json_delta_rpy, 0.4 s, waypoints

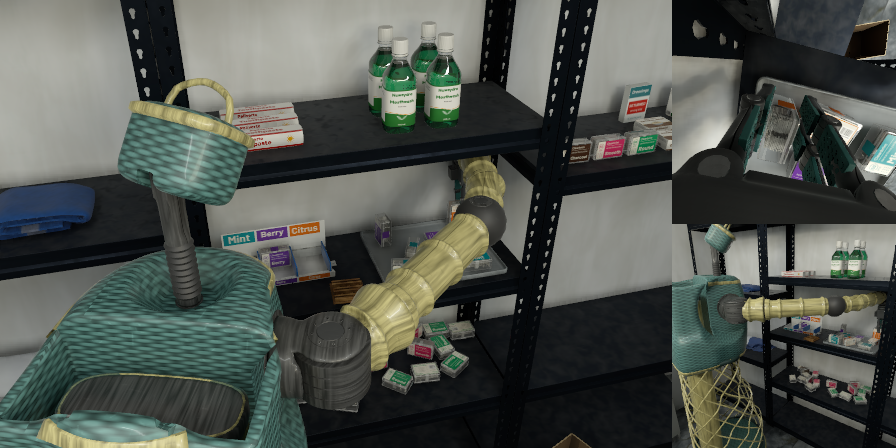R 1005 -502 92, 3 -9 -100, -96 -30 0, 31. Base. Camera -702 -350 1046, 85 12 -52, 13 -99 -3

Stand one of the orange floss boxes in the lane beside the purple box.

{"arm": {"position": {"x": -27.8, "y": 55.3, "z": 15.3}, "rotation": {"roll": -8.3, "pitch": -15.3, "yaw": 17.9}, "grip": 0.25}}
